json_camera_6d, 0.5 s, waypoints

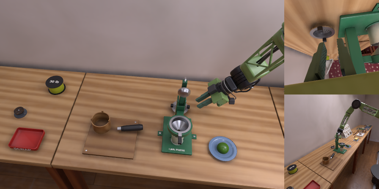R 252 45 1117, -66 48 57, 3 78 -62, 24. Base. Camera 953, -1 -66 -75
{"arm": {"position": [0.252, 0.045, 1.117], "rotation": [0.750, 0.394, 0.532, 0.030, 0.782, -0.622], "gripper": 0.024}, "base": [0.000, 0.000, 0.000]}

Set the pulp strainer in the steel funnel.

{"arm": {"position": [0.255, 0.035, 1.148], "rotation": [0.706, 0.524, 0.476, -0.107, 0.743, -0.661], "gripper": 0.024}, "base": [0.000, 0.000, 0.000]}
